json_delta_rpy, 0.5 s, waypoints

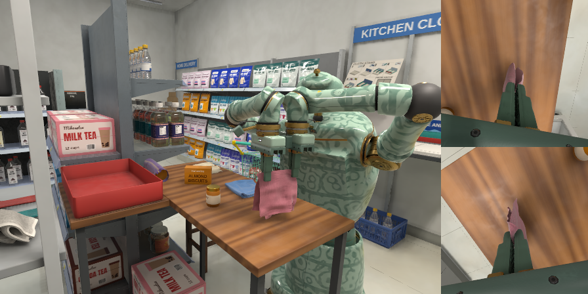R 581 62 140, 2 3 -100, -36 -93 -4, 3. L 491 95 142, 3 2 -100, 37 93 3, 3. Base. Camera 1176 509 374, -67 -72 -20, -74 68 2

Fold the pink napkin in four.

{"right": {"position": {"x": 21.8, "y": -16.1, "z": 10.4}, "rotation": {"roll": 3.3, "pitch": 0.1, "yaw": -17.2}, "grip": 0.00}, "left": {"position": {"x": 36.4, "y": 16.2, "z": 10.7}, "rotation": {"roll": 2.6, "pitch": -2.7, "yaw": -17.4}, "grip": 0.01}, "base": {"forward": 0.2, "left": 0.1, "turn_left": 0.0}}
